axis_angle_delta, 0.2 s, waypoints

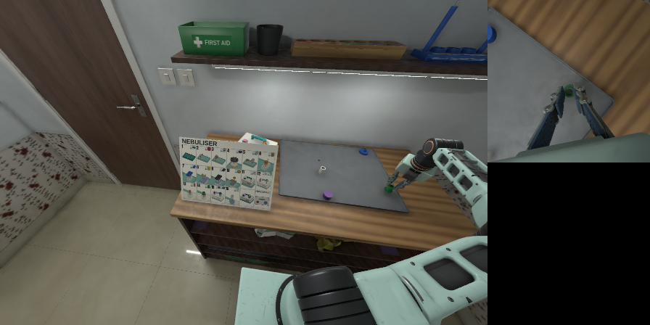R 549 -499 65, 21 -18 -96, -64 -77 0, 21. Base. Camera 0 145 689, 69 9 -72, 13 -99 0

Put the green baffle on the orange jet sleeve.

position: 0.4 2.0 3.0; rotation: 0.56 0.12 0.82 0.6; gripper: 0.0
base: 0.0 0.0 0.0
